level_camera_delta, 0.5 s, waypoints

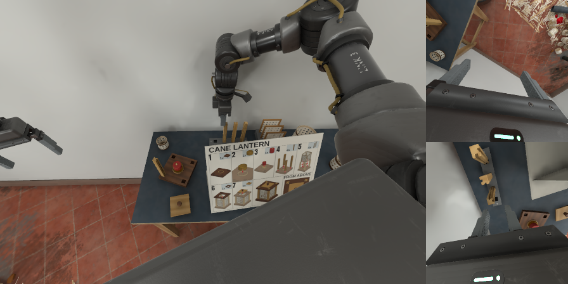R 42 516 497, -1 100 0, 1 0 -100, 34. L -508 399 238, 0 100 0, -92 0 -38, 110. Base. Camera 710, 0 81 59, 100 0 0

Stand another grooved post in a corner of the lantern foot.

R517566512501499499500 L500500500 B500500500
